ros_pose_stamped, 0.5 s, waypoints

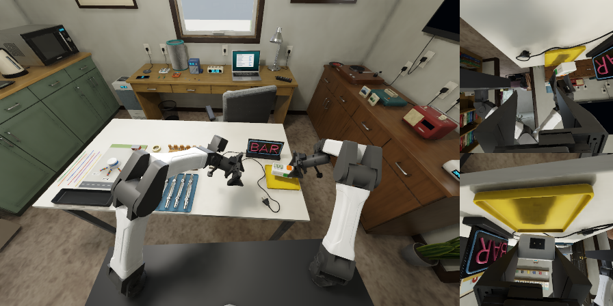R 500 -343 72, 19 77 -61, -96 28 5, 60. L 418 -69 156, -12 -86 -50, 99 -15 2, 75. Camera 33 -3 764, 66 -2 -75, -3 -100 0
right_pose: {position: {x: 0.5003, y: -0.3426, z: 0.0721}, orientation: {x: -0.531, y: 0.723, z: 0.282, w: 0.341}}
right_gripper: {position: 0.0597}
left_pose: {position: {x: 0.4180, y: -0.0693, z: 0.1561}, orientation: {x: 0.661, y: 0.561, z: -0.372, w: 0.332}}
left_gripper: {position: 0.0747}

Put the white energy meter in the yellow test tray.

right_pose: {position: {x: 0.5042, y: -0.3494, z: 0.0500}, orientation: {x: -0.530, y: 0.721, z: 0.288, w: 0.343}}
right_gripper: {position: 0.0497}
left_pose: {position: {x: 0.4182, y: -0.0694, z: 0.1563}, orientation: {x: 0.661, y: 0.561, z: -0.372, w: 0.332}}
